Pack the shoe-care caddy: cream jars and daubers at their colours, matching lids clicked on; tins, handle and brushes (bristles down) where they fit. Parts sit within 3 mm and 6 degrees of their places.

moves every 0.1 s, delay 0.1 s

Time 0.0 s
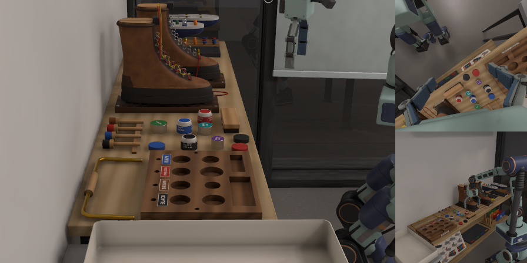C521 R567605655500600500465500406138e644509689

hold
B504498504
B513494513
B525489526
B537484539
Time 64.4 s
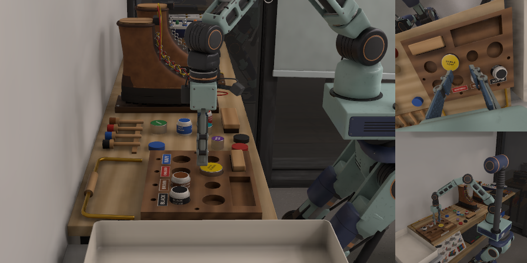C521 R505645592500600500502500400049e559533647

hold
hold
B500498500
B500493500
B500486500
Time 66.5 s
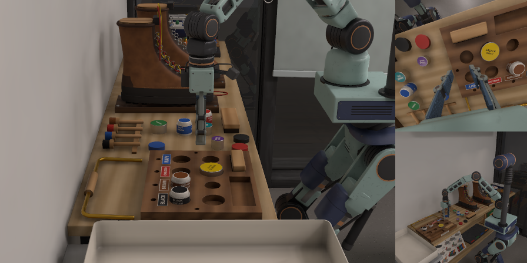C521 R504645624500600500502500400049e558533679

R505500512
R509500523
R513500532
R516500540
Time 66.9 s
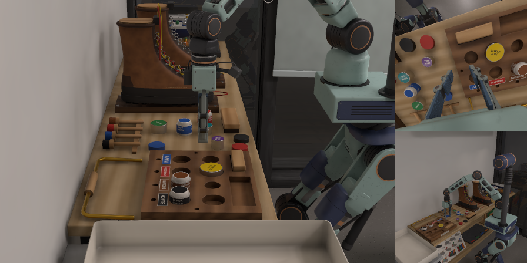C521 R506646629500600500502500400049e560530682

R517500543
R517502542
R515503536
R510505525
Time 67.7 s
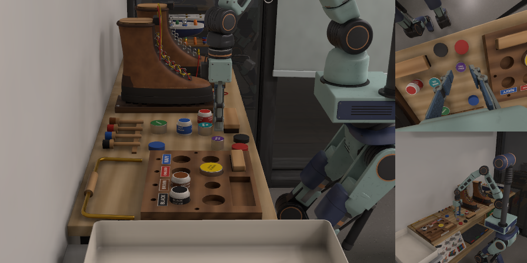C521 R516648655500600500502500400049e569520695

hold
R500501500
R500505500
R500510501501500500500
R500518501
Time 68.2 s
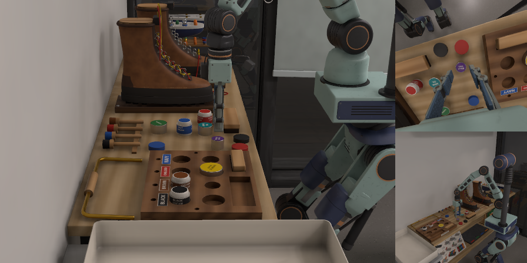C521 R516649655500600500502500400049e569521694

R500523500
R500520500
R500512500
R500506500
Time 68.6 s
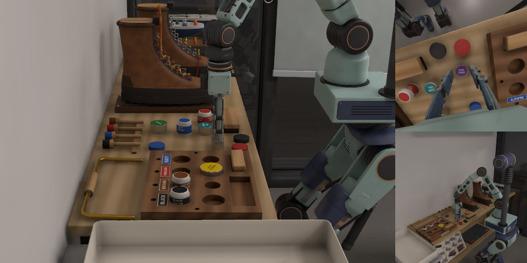C521 R516657655501600501502501400049e564524692

hold
hold
R500500500500500500479
hold
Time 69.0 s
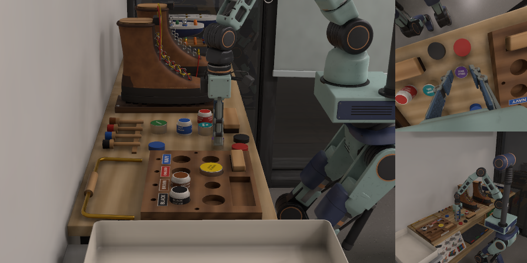C521 R516659655500600501502501400049e563525692

hold
hold
hold
hold
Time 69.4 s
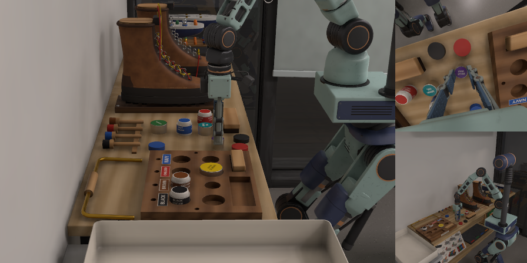C521 R516659655500600501502501400035e563525692

R500500500500500500492
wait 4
R500493500
R500485499
R499474493
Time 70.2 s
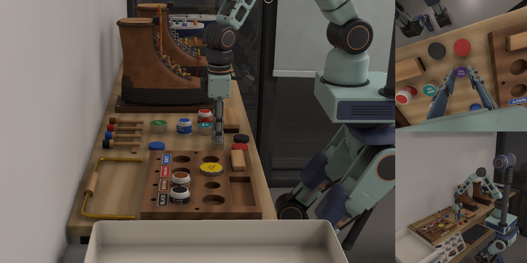C521 R516658655500600501502501400035e564524692

R499468483
R498472468
R497479455
R496488450
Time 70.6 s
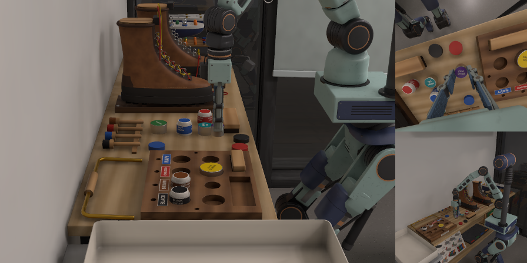C521 R515646647500600501502501400035e569522691

R496493448
R496497448
R496499446
R496500446
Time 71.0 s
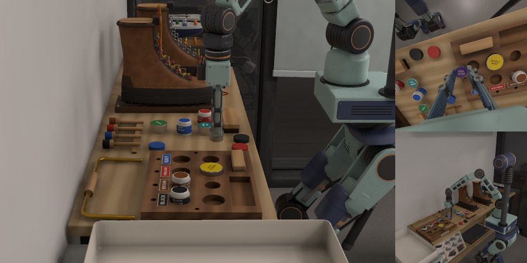C521 R514642625501600502502502400035e565528680

R496501447e488525472
R496502448
R496504449
R496507449
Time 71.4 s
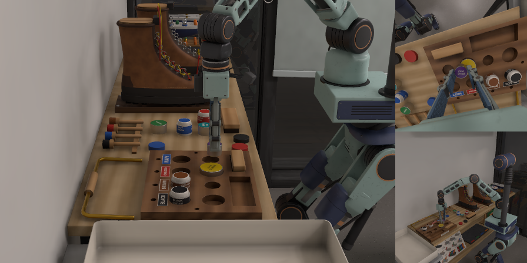C521 R512642602501600502502502400035e559539666

R496510454
R497512467
R498512482
R498509493
